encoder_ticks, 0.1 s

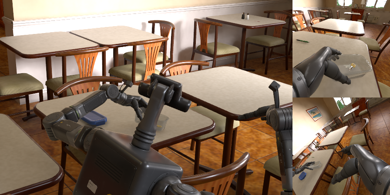R joints 96 34 -19 109 -96 82 -97, 550 -84 1023, -10 91 -40, 100 9 -5, 96, tips 15 -12 123, 21 106 124, 4 106 125, -13 107 122, -28 104 102. L joints -20 78 61 94 96 -53 35, 553 548 802, 39 -51 -77, -85 -53 -7, 88, tips 15 7 125, 21 -102 125, 3 -91 126, -13 -90 121, -28 -93 108. Torso joints 53. Camera -527 -943 1559, 55 76 -34, 81 -58 2
3136,2437,1833,3293,951,2987,941,96,15,-12,123,21,106,124,4,106,125,-13,107,122,-28,104,102,1818,2937,2742,3117,3137,1448,2448,88,15,7,125,21,-102,125,3,-91,126,-13,-90,121,-28,-93,108,53

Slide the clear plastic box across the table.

3135,2437,1833,3293,951,2987,941,96,15,-12,123,21,106,124,4,106,125,-13,107,122,-28,104,102,1835,2939,2723,3137,3216,1425,2360,74,15,-6,127,20,-95,127,5,-80,125,-13,-88,121,-28,-93,108,53
